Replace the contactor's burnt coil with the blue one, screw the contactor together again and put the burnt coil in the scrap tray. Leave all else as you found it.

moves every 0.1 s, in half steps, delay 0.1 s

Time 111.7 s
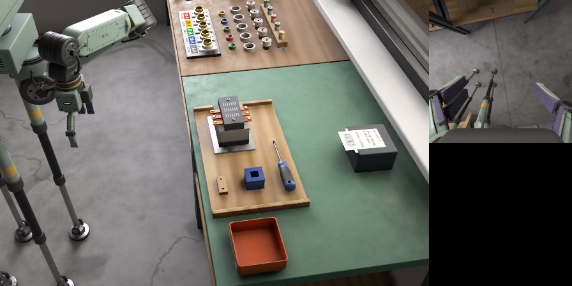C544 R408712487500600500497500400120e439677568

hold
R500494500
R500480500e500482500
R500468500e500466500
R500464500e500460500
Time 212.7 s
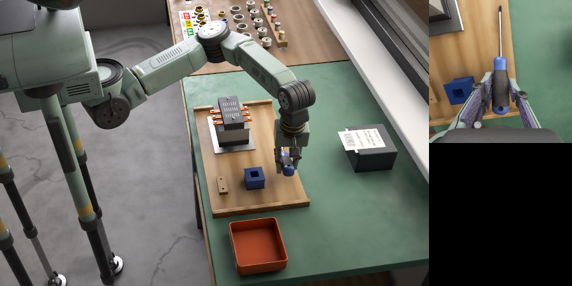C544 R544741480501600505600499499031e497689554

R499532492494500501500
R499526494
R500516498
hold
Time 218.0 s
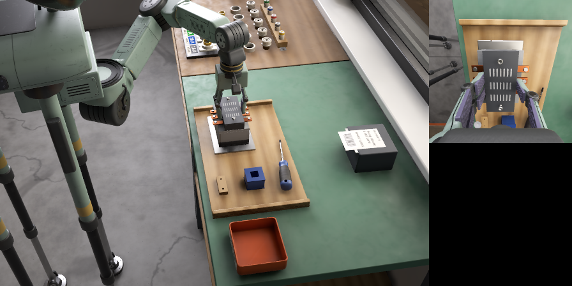C544 R507728525500600500599500514057e452686594

R500500500500500500495
R500496500
R500490500
R500488500
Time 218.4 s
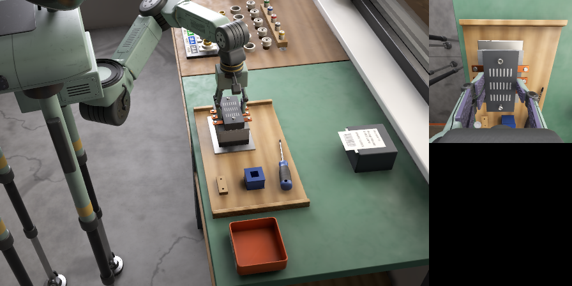C544 R507728525500600500599500514057e452686594

R500490500
R500494500
hold
hold
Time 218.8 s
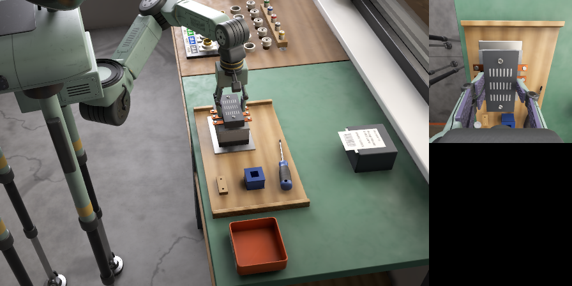C544 R507726525500600500599500514057e452686594

hold
R500486500
R500472498500502500500
R499452492500512500500
R498442482500526500500
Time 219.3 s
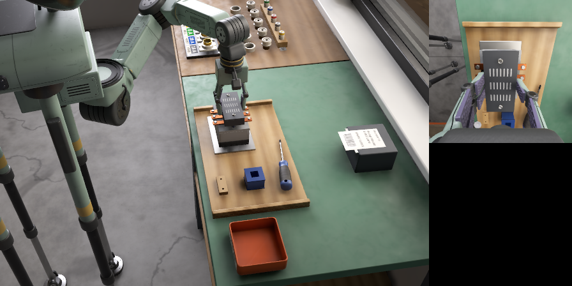C544 R507723525500600500599500514057e452684593

R496448467500546500500
R494466455502562500500e527470475
R495484447500572500500e532476474
R493494445500578500500
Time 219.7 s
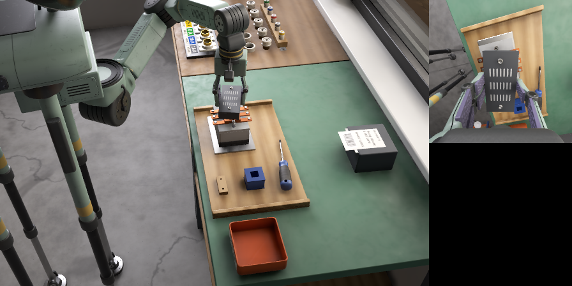C544 R506713518500600501597500477057e459678588

R495506443500580500500e551514476
R495516443500580500500e540500475
R493526443500580500500e541508475
R493536443498580500500e547524476
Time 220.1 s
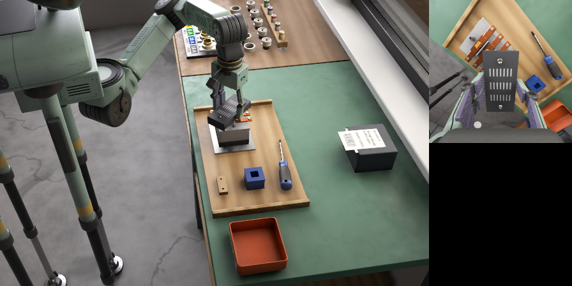C544 R505715505500600501568501427057e469680582

R495556447498576500500e539520479
R494574449500570500500e537524480
R494586465500550500500e530534488
R498586482500528500500
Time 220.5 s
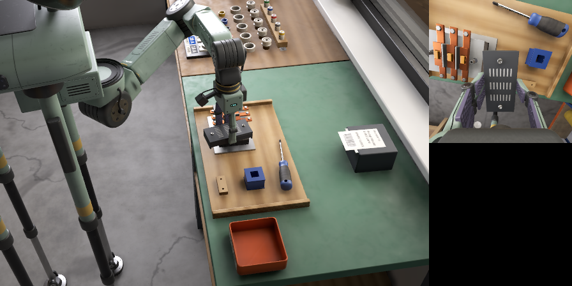C544 R504727495500600501523501403057e477686578

R499582492498512500500
R498568498
R500548502
R500528502
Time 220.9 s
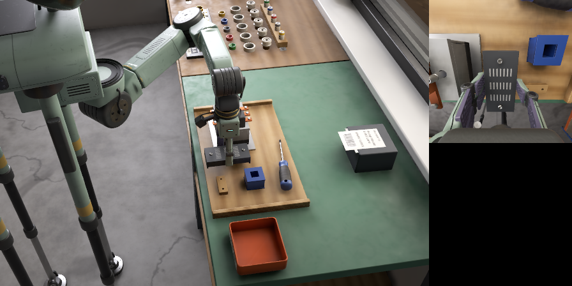C544 R503742493500600500515500401057e478692579

R500512500
hold
hold
R500500500
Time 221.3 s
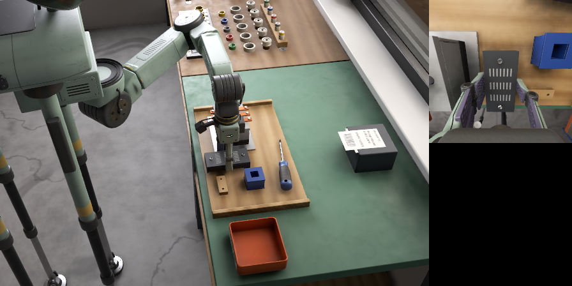C544 R503746493500600500515500401057e479694580

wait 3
R500500500500500500510
R500502500500500500508
hold
hold
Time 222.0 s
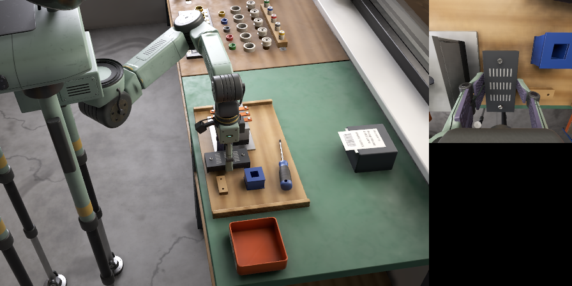C544 R503746493500600500515500401064e479694580

hold
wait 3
R500488500
R500472500
R500448502500498500500
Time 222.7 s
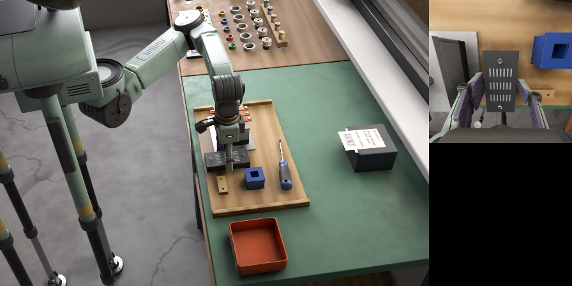C544 R503744493500600500515500401065e478693579

R499428506500492500500
R502412516500476500500
R504410529500458500497
R505422539500442500500
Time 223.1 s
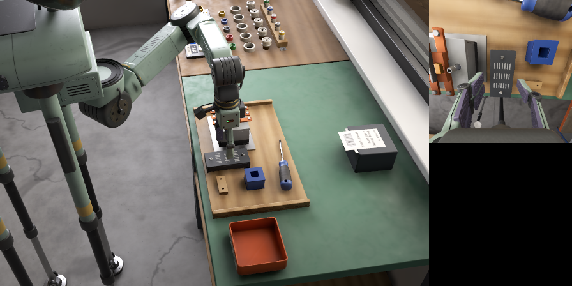C544 R504731495501600500522500402065e476687579

R506444545500432502500
R508462549500426502500
R508476551502424500500
R505486553502424500500
